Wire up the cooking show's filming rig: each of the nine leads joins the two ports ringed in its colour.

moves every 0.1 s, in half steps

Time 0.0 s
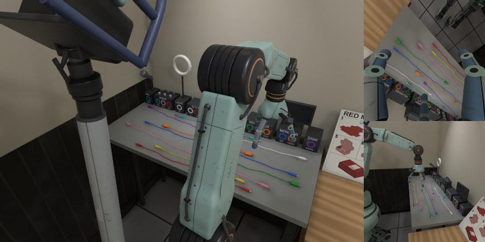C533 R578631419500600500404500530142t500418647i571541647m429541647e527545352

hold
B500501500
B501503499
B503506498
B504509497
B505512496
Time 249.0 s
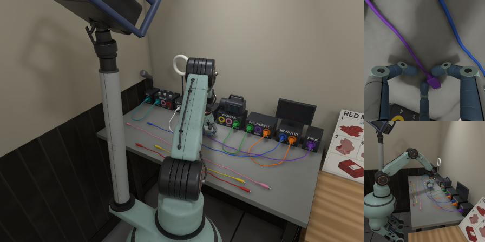C533 R529699515498600504405497531032t500476632i521512632m479512633e519581447

hold
Ri497498501m504498500
Rt500503501i496498501m504497500
Rm504498500
Rt500502501i496498501m504498500
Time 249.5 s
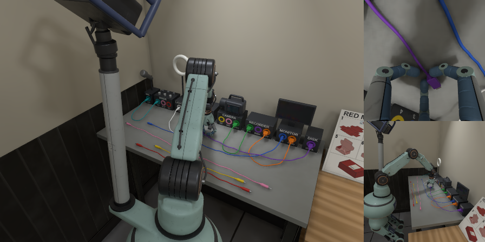C533 R529699515498600504405497531020t500482632i516509632m484509633e519581447

Rt500503501i496498501m504498500
Rt500503501i496498501m504498500
Rt500503501i501500501m500501500
Rt500504500i501501500
Rt500504500m500501499
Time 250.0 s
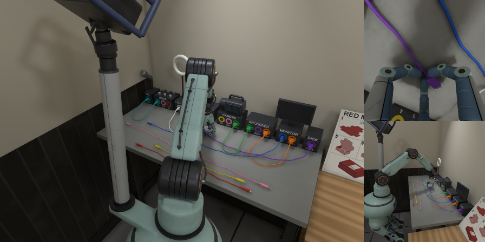C533 R529699515498600504405497531014t500487632i514508632m486508633e519581447

Rt500504501
Rt500503501
Rt500503501
Rt500503501
Rt500503501
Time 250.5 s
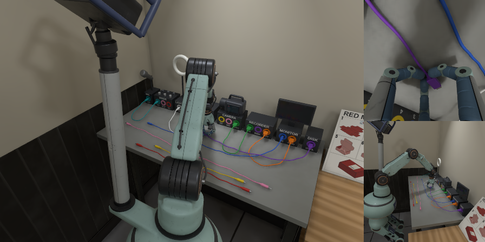C533 R529699515498600504405497531011t500492632i515508632m486508632e519581447

Rt500504501
Rt500504501
Rt500504501
Rt500504501i501500501
Rt500505497i492495496m508495495
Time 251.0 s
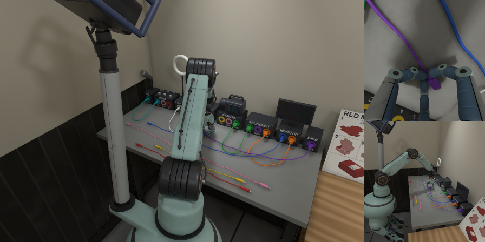C533 R529699515498600504405497531008t500498632i515509632m486508632e519581447

Rt500510491i484490488m517490487
Rt500515486i477486481m522487481
Rm519490484
Ri481487484
R500496500t500514489i481487484
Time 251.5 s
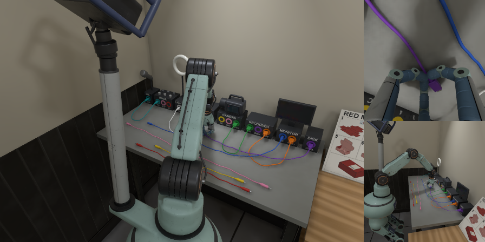C533 R529700515498600504405497531000t500500630i511508630m491505630e519581447

R500488500
R500478500t500513490i482488486m517491486
R500466500t500510493i486490490m513493490
R500448500
R498434499t500510492i485489489
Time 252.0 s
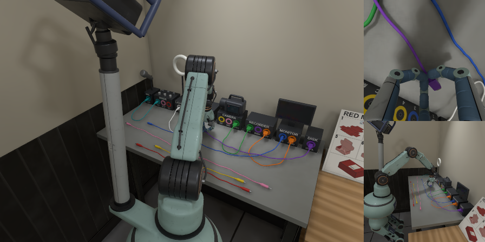C533 R529692515498600504405497531000t500500631i511509631m491505631e518577444

R500432500m514493489
R500442500
R499456502
R499472502t500511491
R500484500
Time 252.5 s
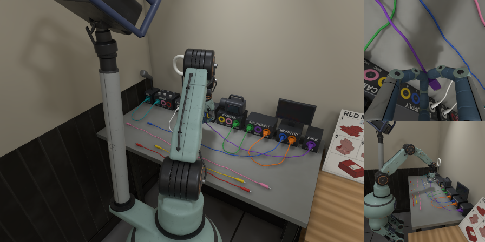C533 R528678515498600504405497531000t500500631i511508631m491505631e517571439

R500490500
hold
hold
R500500500
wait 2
R507500497500504500500
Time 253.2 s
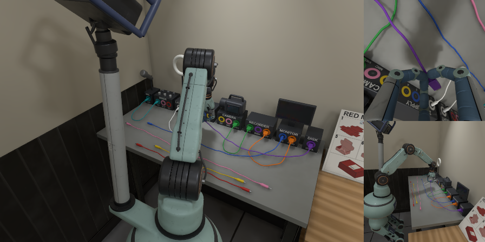C533 R528676515498600504405497532000t500500631i511509631m491505631e517570439

R513500492500510500500
R522500486500516500500
R532500479503522500500
R544502473503530500500
R551500467503534500500
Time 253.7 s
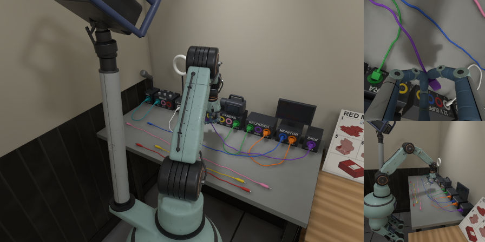C533 R537677510499600506414496551000t500500631i511509631m491505631e520568436

R553500467503536500500
R553500467504536501500
R555502465503536502500
R552502466503536502500
R555500465504536501500
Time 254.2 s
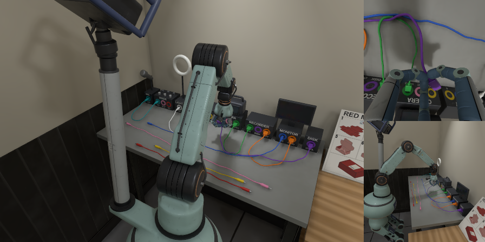C533 R552677500500600510436492577000t500500631i511509631m491505631e525564430

R555500465504536501500
R553502467503536502500
R553502467503536502500
R553500467503536502500
R553500467503536502500
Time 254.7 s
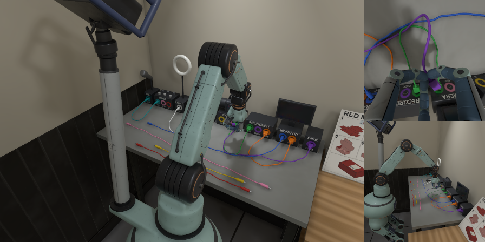C533 R567677491502599513466488593000t500500631i511508631m491505631e531562424

R552500466503536502500
R553502467505536504500
R552502469505534504500
R551508470505534504500
R548522478503530502500
